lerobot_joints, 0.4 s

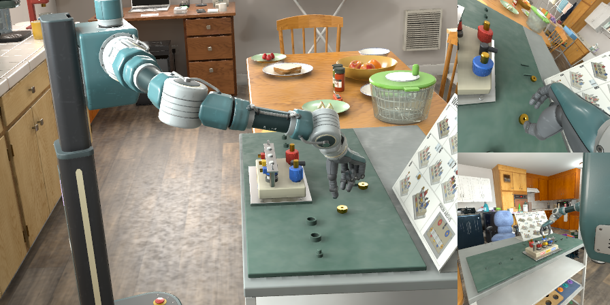R joints 58 84 -72 71 124 -52 -60, 491 -526 874, 0 1 -100, 85 52 0, 35, tips 15 22 124, 23 72 125, 6 72 125, -10 40 66, -21 39 60. Torso joints 677. Base. Camera -216 -1800 1548, 29 88 -36, 94 -33 -5
{"j1.pos": 57.6, "j2.pos": 83.7, "j3.pos": -72.1, "j4.pos": 71.4, "j5.pos": 124.2, "j6.pos": -52.0, "j7.pos": -59.7, "grip.pos": 36, "thumb_x.pos": 15.3, "thumb_y.pos": 22.3, "thumb_z.pos": 124.5, "index_x.pos": 23.4, "index_y.pos": 72.5, "index_z.pos": 125.1, "middle_x.pos": 6.3, "middle_y.pos": 71.7, "middle_z.pos": 125.1, "ring_x.pos": -9.8, "ring_y.pos": 40.1, "ring_z.pos": 65.9, "little_x.pos": -21.4, "little_y.pos": 39.1, "little_z.pos": 59.5, "t1.pos": 677.1, "forward.pos": 0.0, "left.pos": 0.0, "turn_left.pos": 0.0}

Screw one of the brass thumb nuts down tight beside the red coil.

{"j1.pos": 56.3, "j2.pos": 81.6, "j3.pos": -72.1, "j4.pos": 67.6, "j5.pos": 125.7, "j6.pos": -52.5, "j7.pos": -64.2, "grip.pos": 37, "thumb_x.pos": 15.4, "thumb_y.pos": 21.5, "thumb_z.pos": 124.3, "index_x.pos": 23.3, "index_y.pos": 72.3, "index_z.pos": 125.1, "middle_x.pos": 6.3, "middle_y.pos": 72.1, "middle_z.pos": 125.2, "ring_x.pos": -9.8, "ring_y.pos": 40.1, "ring_z.pos": 66.3, "little_x.pos": -21.2, "little_y.pos": 39.2, "little_z.pos": 59.9, "t1.pos": 677.1, "forward.pos": -0.1, "left.pos": 0.0, "turn_left.pos": 0.0}
